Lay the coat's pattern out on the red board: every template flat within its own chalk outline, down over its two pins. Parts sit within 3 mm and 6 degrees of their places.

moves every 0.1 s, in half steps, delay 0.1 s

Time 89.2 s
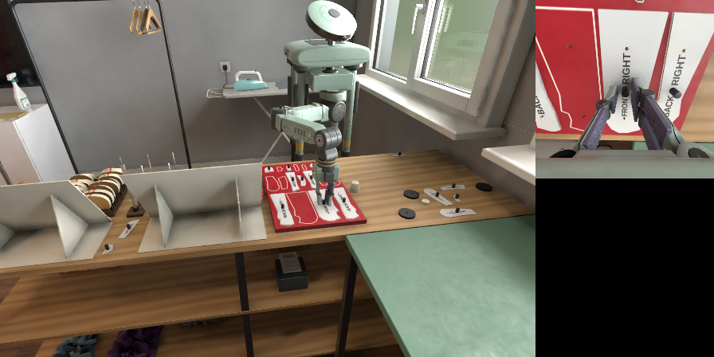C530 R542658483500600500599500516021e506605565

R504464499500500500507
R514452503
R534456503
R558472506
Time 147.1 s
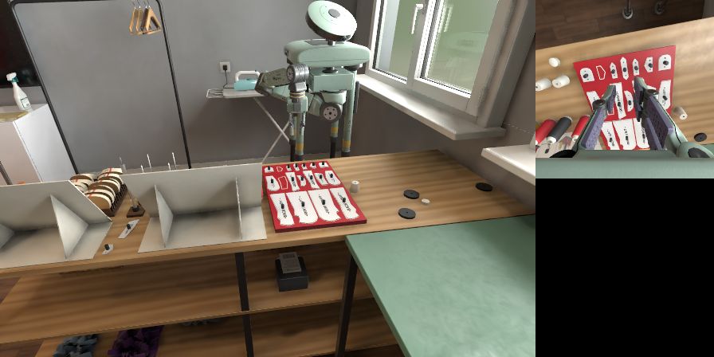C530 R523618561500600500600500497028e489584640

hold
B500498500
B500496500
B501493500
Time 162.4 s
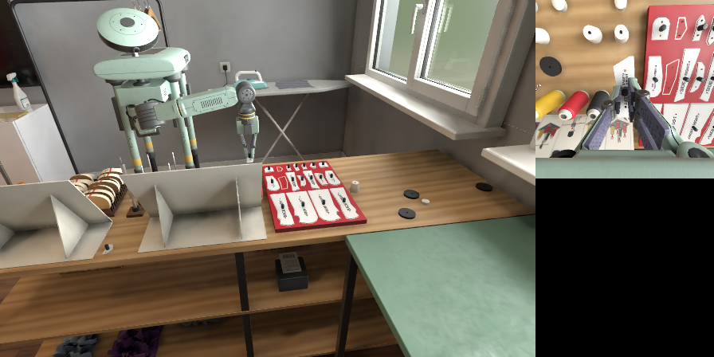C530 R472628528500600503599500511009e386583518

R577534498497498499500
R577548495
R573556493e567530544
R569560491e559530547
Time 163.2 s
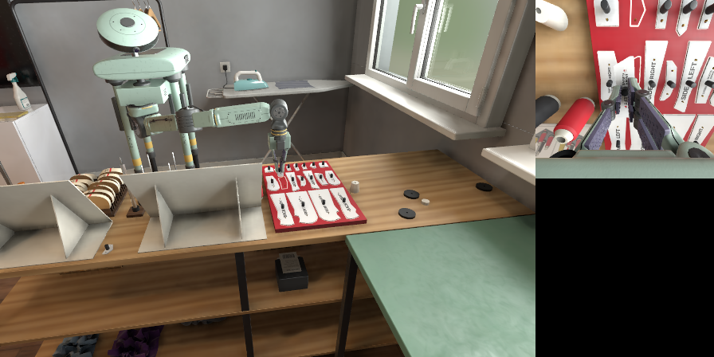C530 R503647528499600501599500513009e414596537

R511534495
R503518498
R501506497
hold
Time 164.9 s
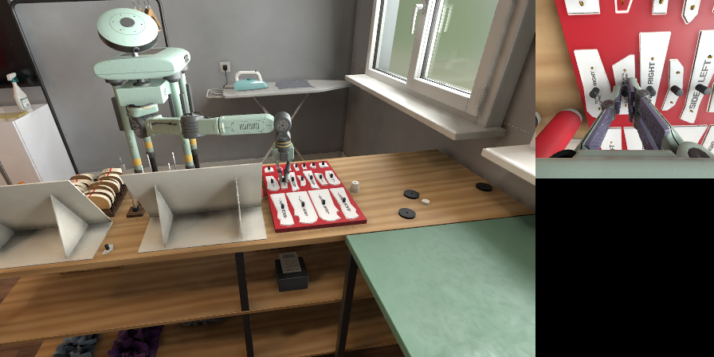C530 R506658528500600501600500509009e416601538

R500500500
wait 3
R500500500500500500512
hold
hold
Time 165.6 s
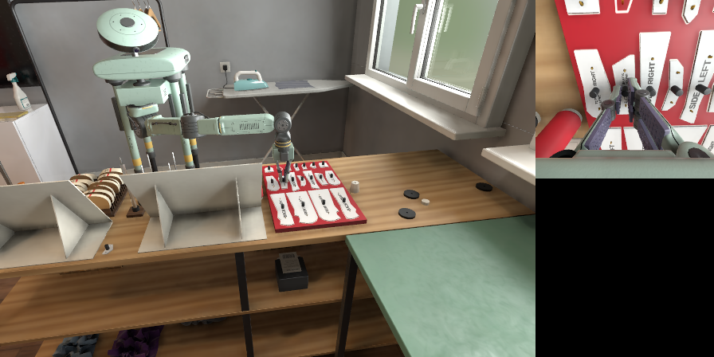C530 R506658528500600500600500509009e416601538

hold
hold
R500490500
R500474500500500500507
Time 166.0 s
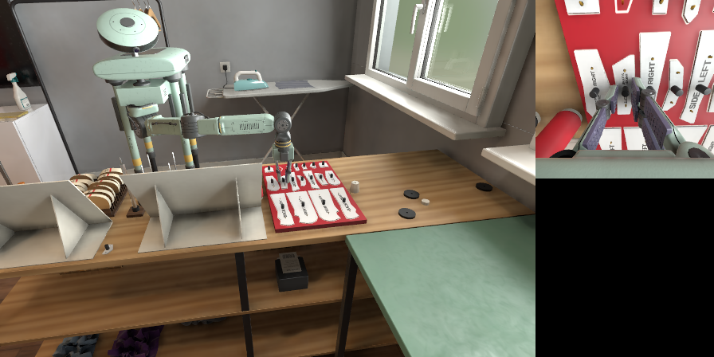C530 R506658528500600501600500509021e416601537

R496448501
R489430502
R480422502
R470424502498500501500
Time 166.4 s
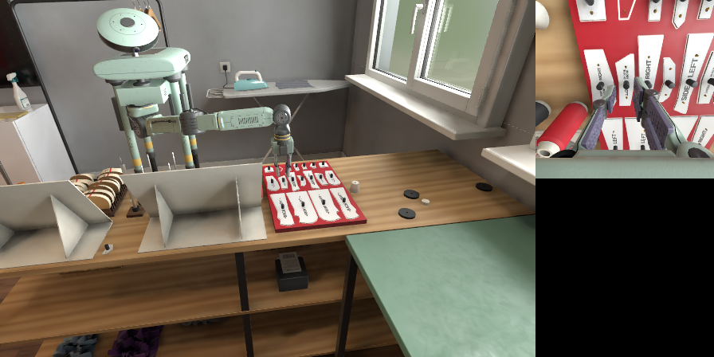C530 R505648528500600500600499509028e416597538

R460428501
R452428501
R441434499
R432438500499500503500
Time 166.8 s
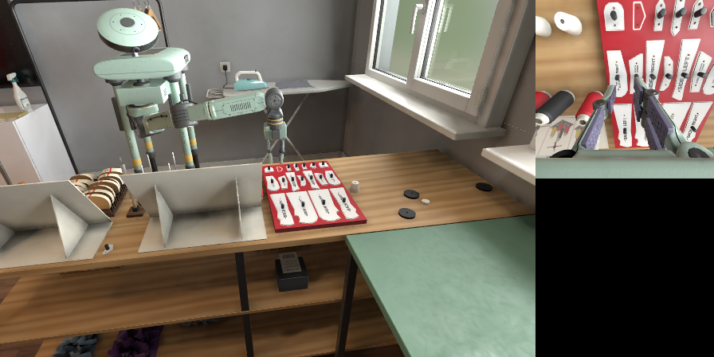C530 R499635528500600499600500509028e408587533

R428450498
R430460497
R423466495499502503500
R418470493
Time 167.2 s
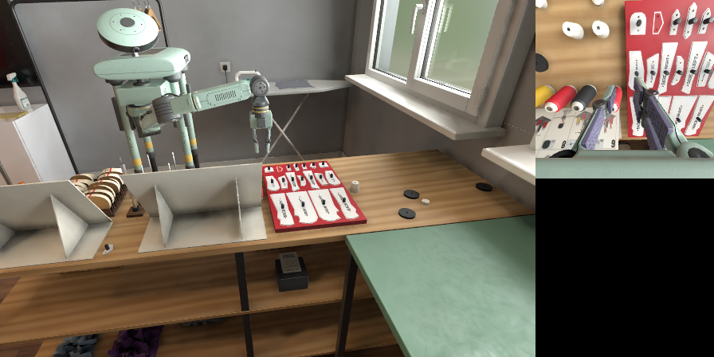C530 R483622528500600498600500509028e395579525

R406478490499502503500
R398488485498502504500
R392496480497502507500e406500463
R390500474497502507500e405510464
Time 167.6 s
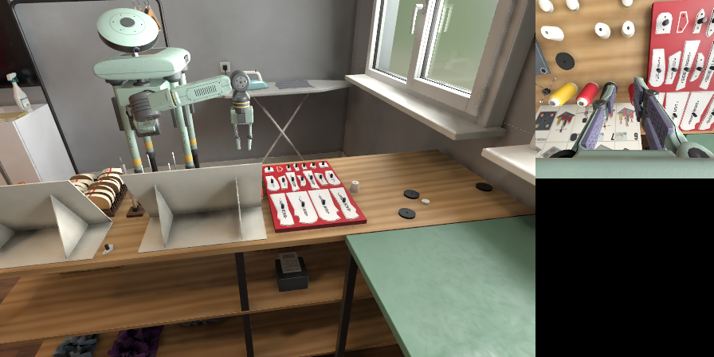C530 R464617525499600496600501508028e377574518

R388504468498502504500e401508469
R389504462496504505500
R391502458496504505500
R394502452495504506500
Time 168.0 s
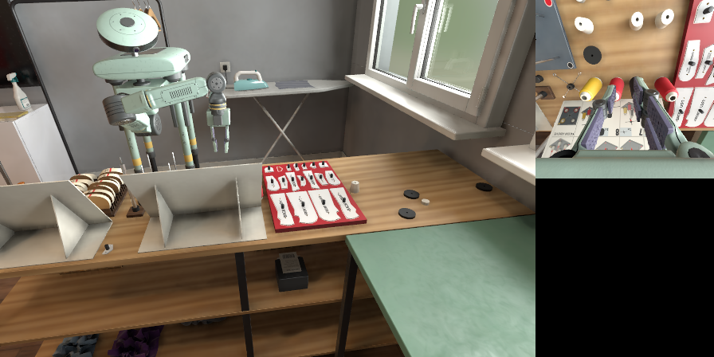C530 R442617519496600493600504506028e357575512

R396502448495502506500
R398502444496502508500
R404502438496504508500
R406502431495504506500
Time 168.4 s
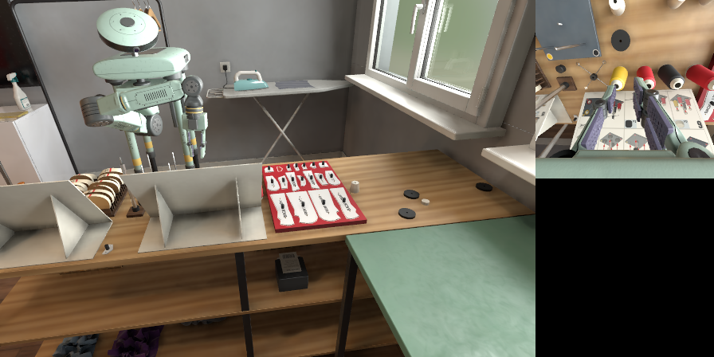C530 R421617509493599489600508504028e337576511

R410500429495502503500
R413498426495502503500e431496523
R417498421496502505500e441494524
R419496417496502505500
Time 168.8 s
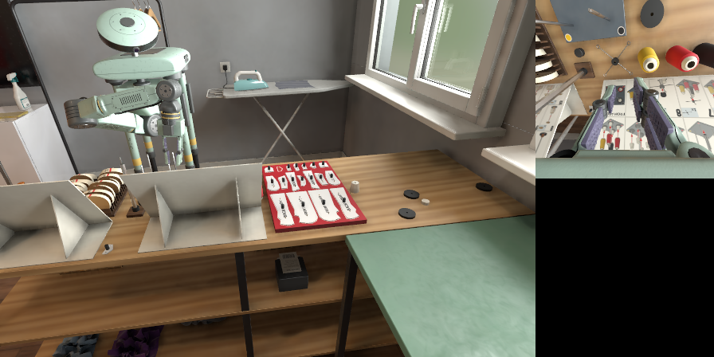C530 R402618494490599486599510502028e321577514

R423494417495502503500
R423494417495502503500
R422496415495502503500
R426500417
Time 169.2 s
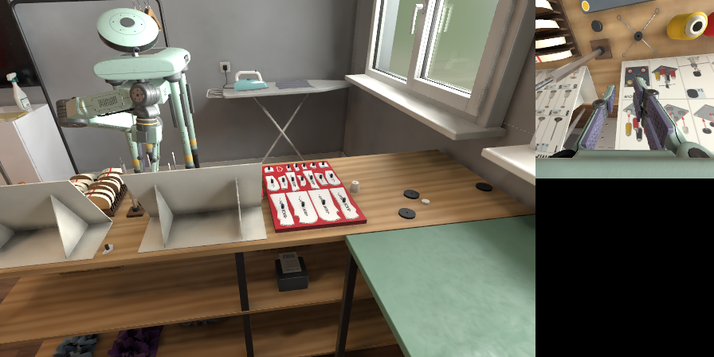C530 R386616476487598483599513500028e311578517

R433506420
R439514425497502502500
R452520438
R464522447
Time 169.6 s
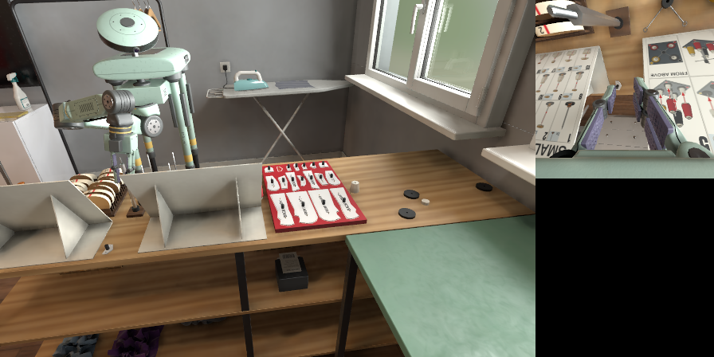C530 R371618460486597482599514499028e306581518

R474532455
R478546457
R483556461
R484560463497500499500
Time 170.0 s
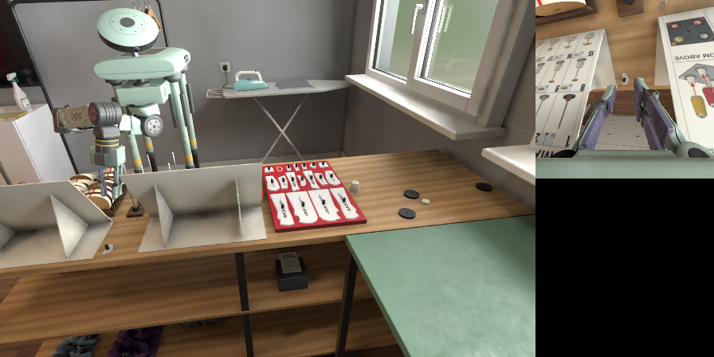C530 R365624450486597482599514498028e305585516

R488570462
R490580461498500501500
R494584463
R492580464
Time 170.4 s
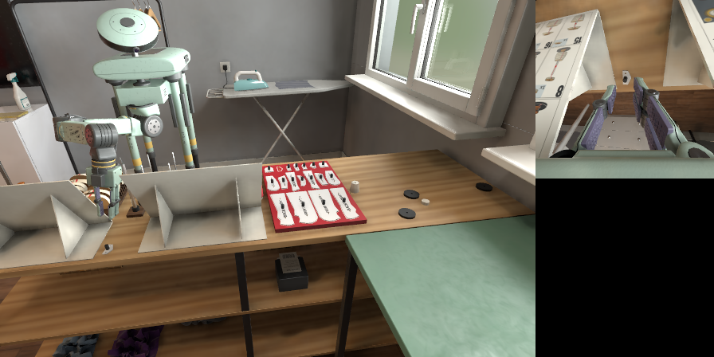C530 R362638442485597481599514498028e306593514

R491566472
R489556481
R492540488
R493524493
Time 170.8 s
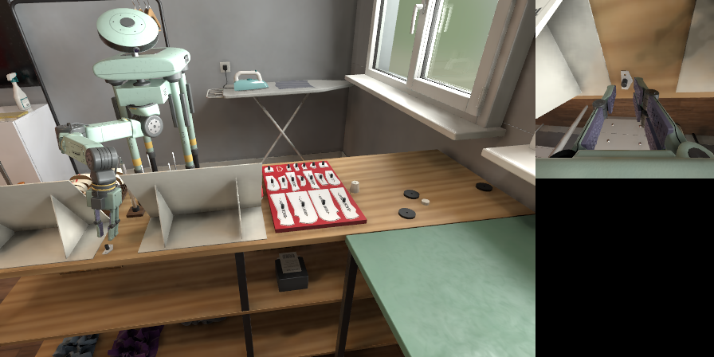C530 R360653436485597481599515498028e306600512

R498510497
hold
hold
hold
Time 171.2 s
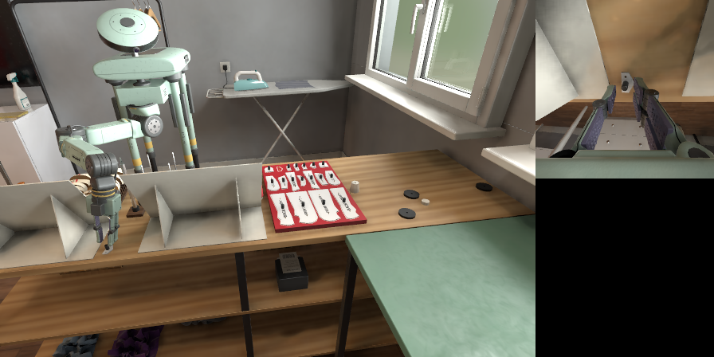C530 R360657435485597481599515498028e306602511

R495514496
R493526493500500500490
R493528493
R498518497
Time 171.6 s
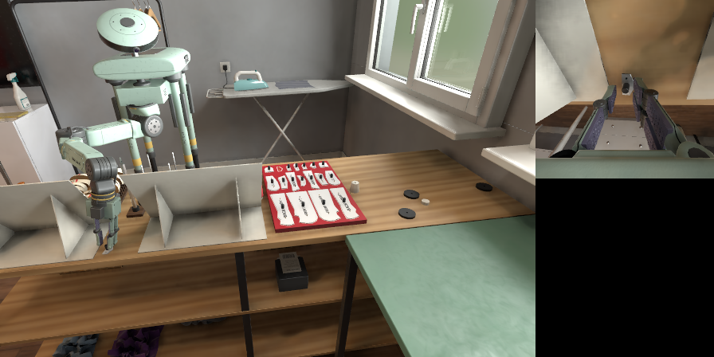C530 R359660434485597481599515498024e306603511

R499508498
hold
hold
R500500500500500500482
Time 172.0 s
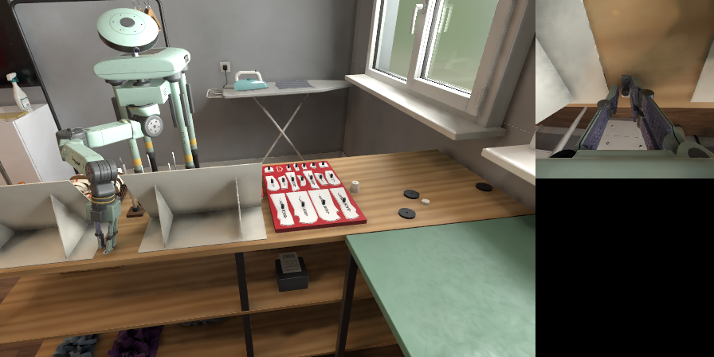C530 R358662433485597481599515498018e306604511

hold
hold
hold
hold
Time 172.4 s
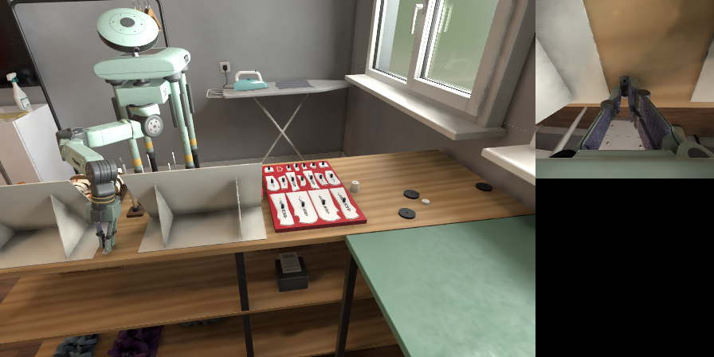C530 R359661433485597481599515498010e306604511

hold
R500500500
R502488503
R507472507
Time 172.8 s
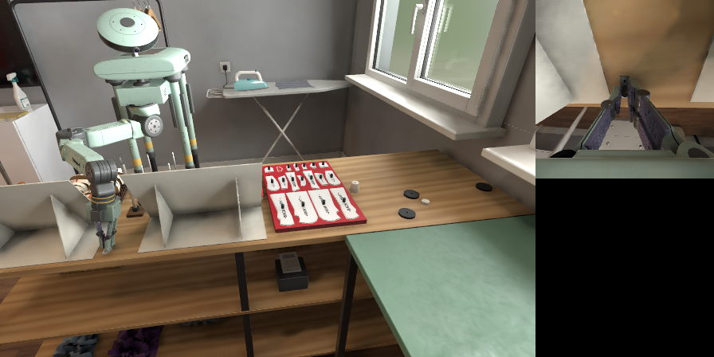C530 R358661433485597481599515498009e306604511

R512448518
R517432527
R513422537
R508420540e490466514
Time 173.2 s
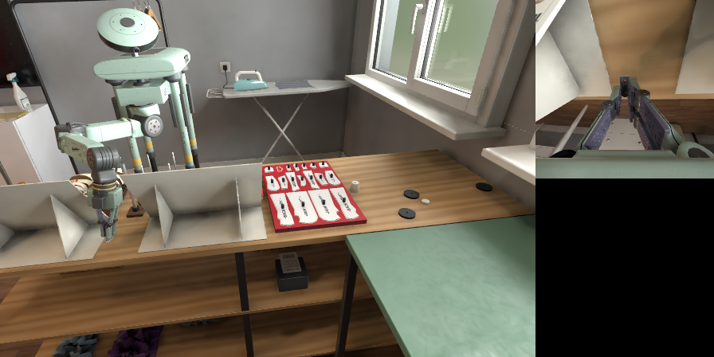C530 R361650438485597480599515498009e306599512

R508420540
R511422541
R520424542
R526430545
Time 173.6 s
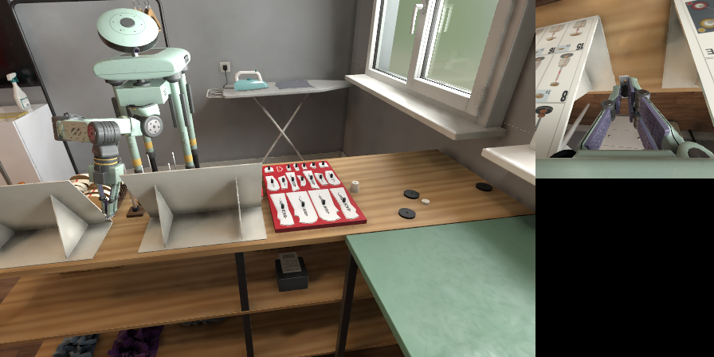C530 R363634446485597480599515498009e304591515

R535440554502500499500
R539450560
R538462559
R536468560503498501500
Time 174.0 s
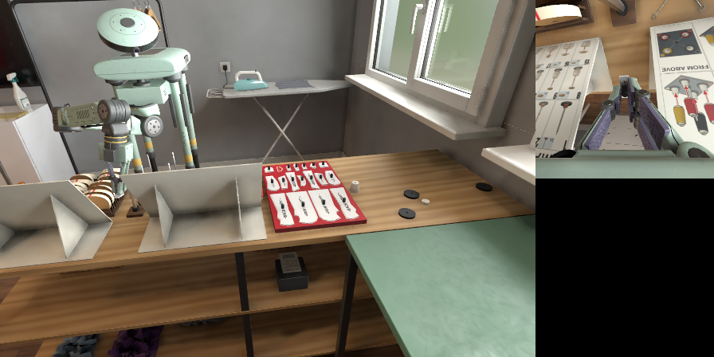C530 R369623456486597481599514498009e305584517

R540478569504498499500
R546484580
R552492590503500498500
R557496597505498497500
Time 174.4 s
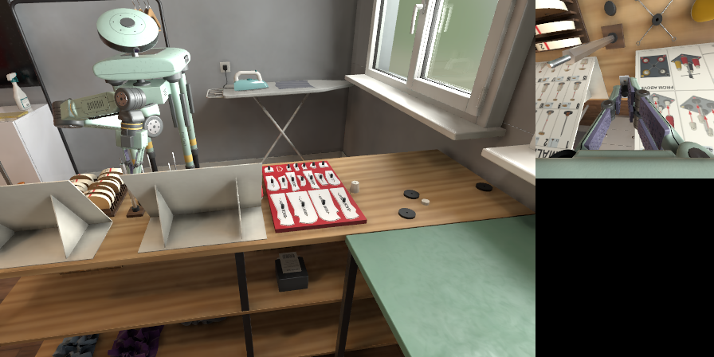C530 R379617473486597482599514499009e306580519

R561500599
R560502594506498498500
R565504594506498498500
R569504593507498495500
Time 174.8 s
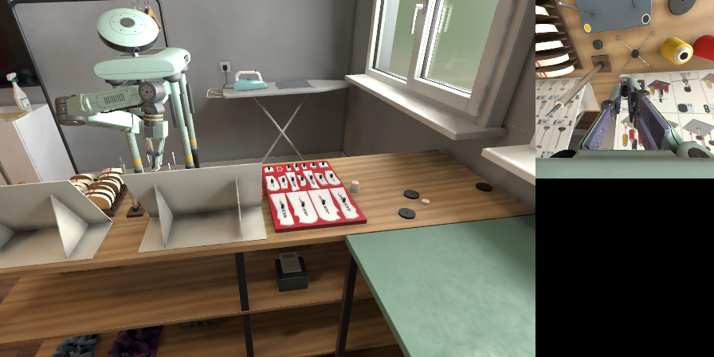C530 R391617493488598484599513501009e310576518

R574502590507498495500
R576502586507496495500
R581502585507496495500
R583500581507496495500
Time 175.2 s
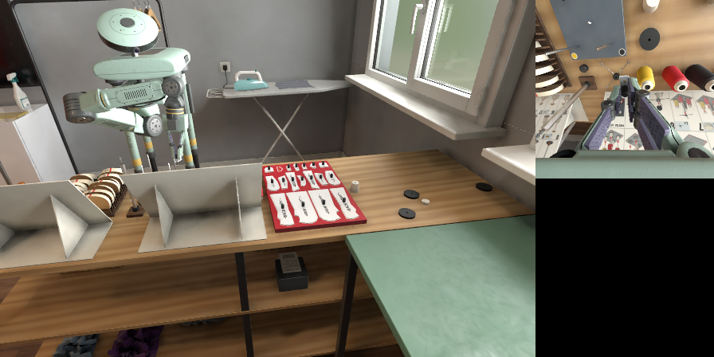C530 R406618512490599487599510504009e321573516

R587500576508496494500e588514473
R589500570508496494500e594522474
R594502569508496494500
R597500567
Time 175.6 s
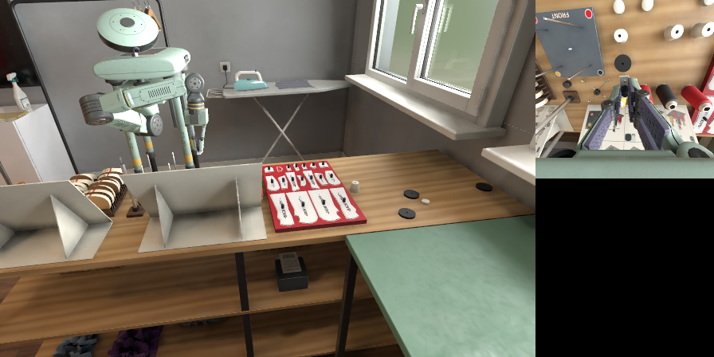C530 R423618528493599492600507507009e339574512

R599498563504496495500
R599498556505496494500e605522501
R603496551505498494500e610530504
R603498548504498495500
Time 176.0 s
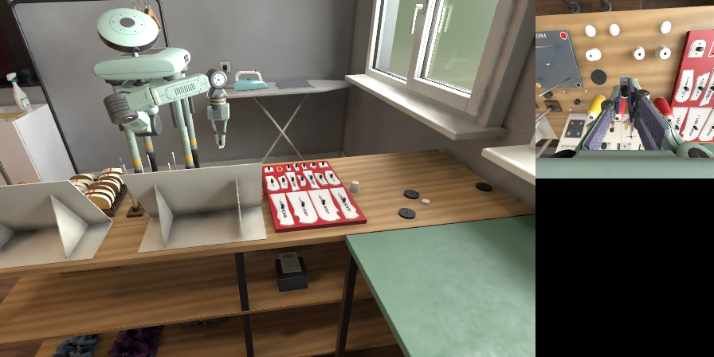C530 R444617541496600496599504509009e360574513

R607498546502498496500
R605500539502498496500
R603506533502498496500
R596512526502498496500
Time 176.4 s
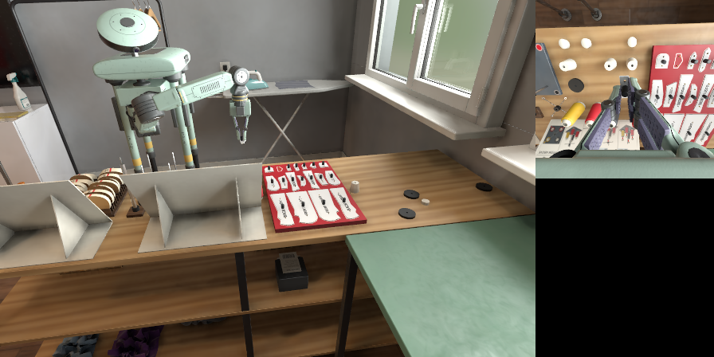C530 R463617549497600498599503510009e382576519

R582516521
R570520517499498496500
R568530514499498496500
R568540511
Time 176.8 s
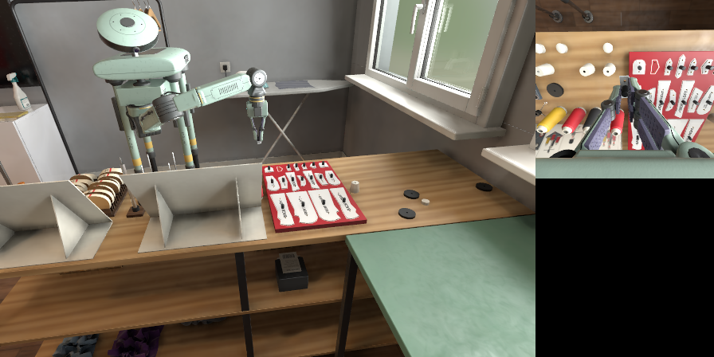C530 R482620555499600499599501512009e398579528

R566548511501500497500
R557556509
R551560506501500497500
R546564503
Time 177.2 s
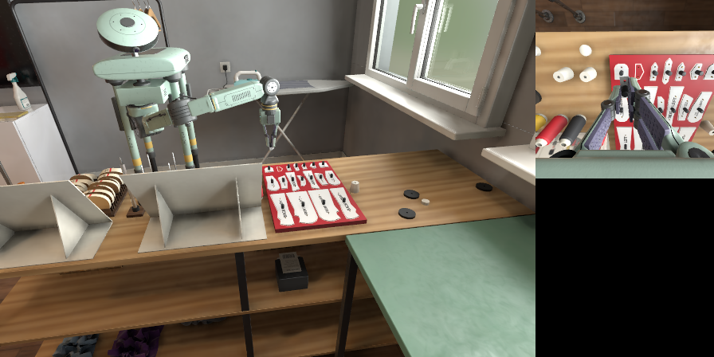C530 R495631558499600500599501512009e408585534

R536570502e521526512
R526578502e516528506
R517572500e509530499
R509562499e505530494
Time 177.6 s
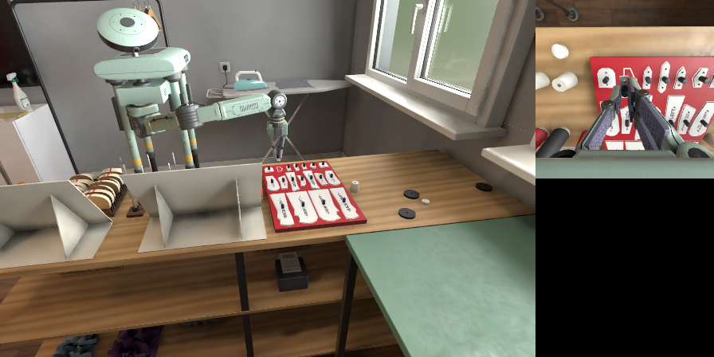C530 R501645559500600500599500512009e414592538

R504544499e501520494
R502526499
R500512500
hold
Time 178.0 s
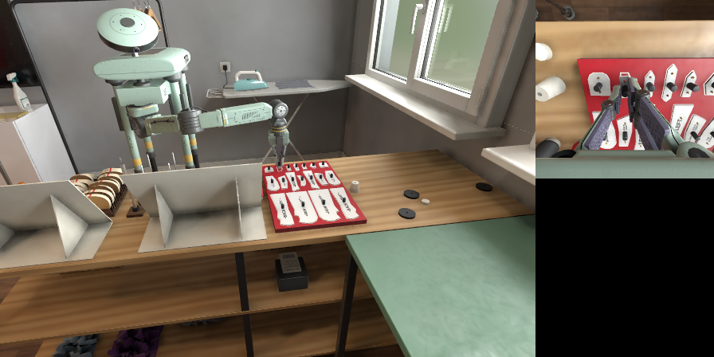C530 R502654559500600500599500512009e415596537

hold
hold
R500500500500502500500
R500504500500508500500
R500508500500510500500
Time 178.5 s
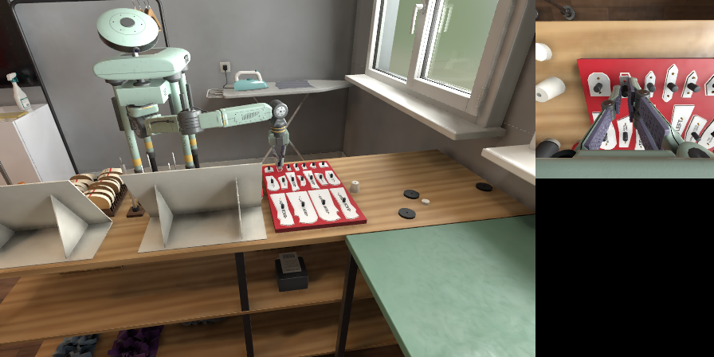C530 R502654559500600500599500511009e415596537

R500510500
R500510500500502500500
R500512500
R500512500
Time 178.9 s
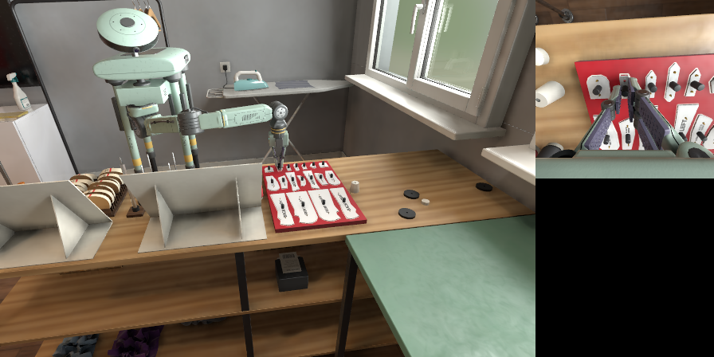C530 R502655559500600500600500507009e415597536

R500510500
R501508497
R501508497
hold
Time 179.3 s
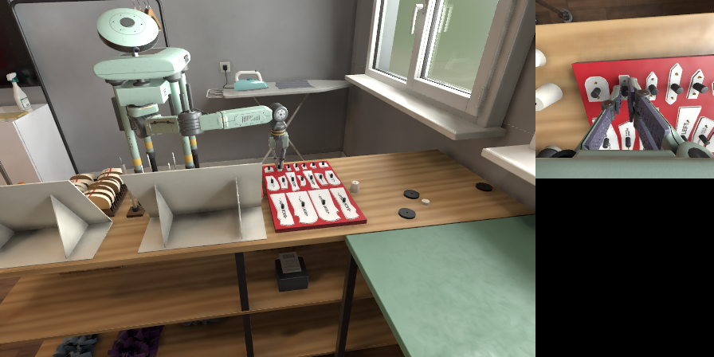C530 R502657559500600500600500507009e415598536

hold
R500500500
hold
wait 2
R500500500500500500512
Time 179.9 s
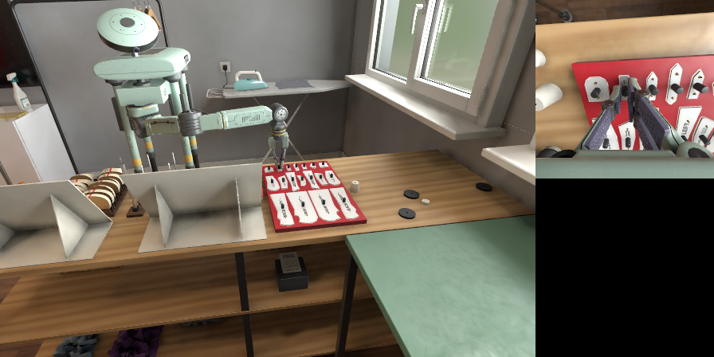C530 R502657559500600500600500507009e415598536

hold
hold
hold
R500498500
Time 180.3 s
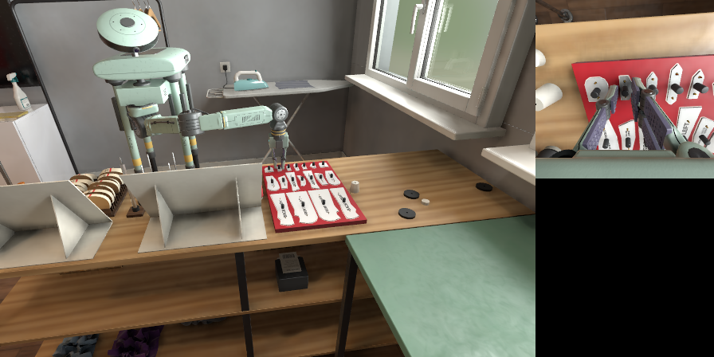C530 R502657559500600500600500507021e415598536

R501488497
R496472498500500500507
R488448501
R479430505
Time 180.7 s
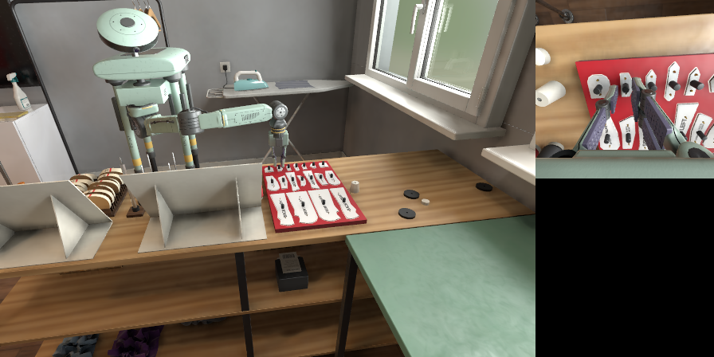C530 R502654559500600500600500507024e414597536

R462426509
R445434511
R428438516
R424444516
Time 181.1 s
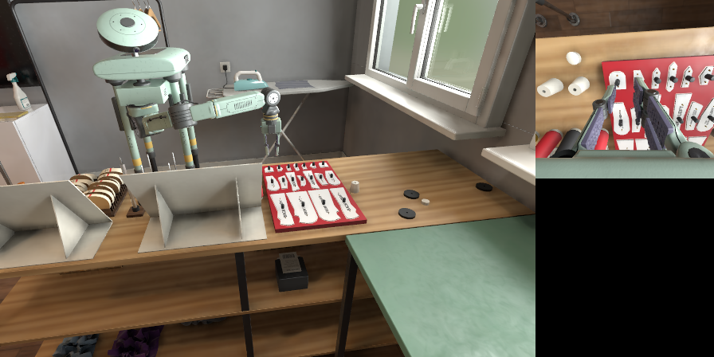C530 R493639560501600500600499507028e409589533

R430450514
R443460513
R462474509
R477486506
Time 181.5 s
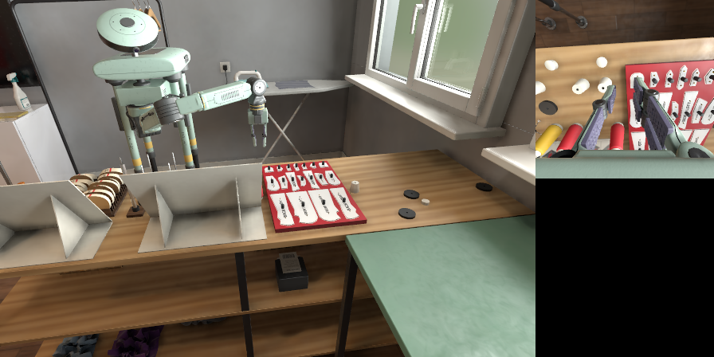C530 R480630563501600500600499507028e398581527

R489494502
hold
hold
hold
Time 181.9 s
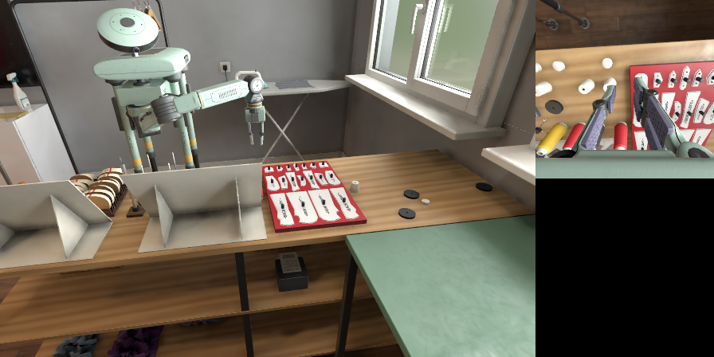C530 R478628564500600500600500507028e396580526

hold
hold
hold
hold
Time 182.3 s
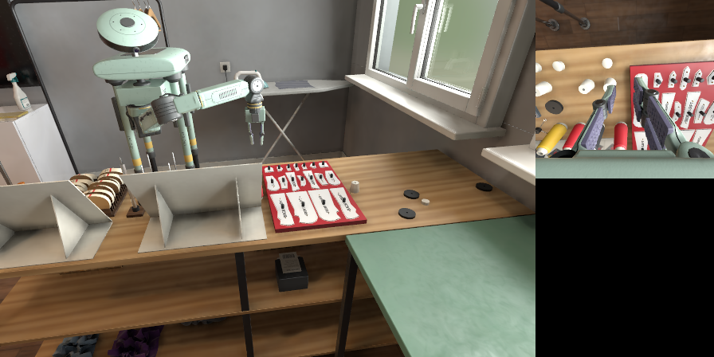C530 R478628564500600500600500507028e396580526

hold
hold
hold
hold
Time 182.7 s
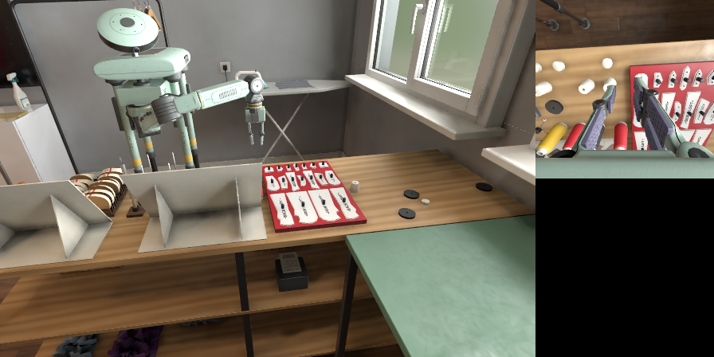C530 R478628564500600500600500507028e396580526

done
